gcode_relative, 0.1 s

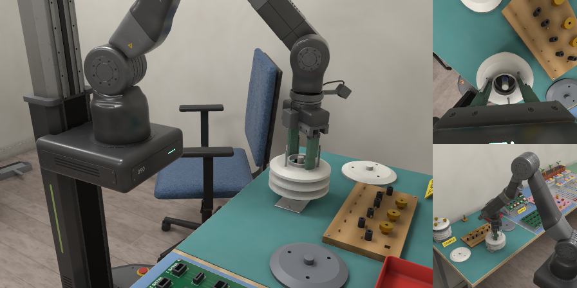R 524 51 105, 0 0 -100, 76 -65 0, 61. Base. Camera 745 -754 480, -44 81 -39, 88 47 0

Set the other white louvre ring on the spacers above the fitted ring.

G91 G1 X0.0 Y0.0 Z0.0 A0.0 B0.0 C0.0 S69.8
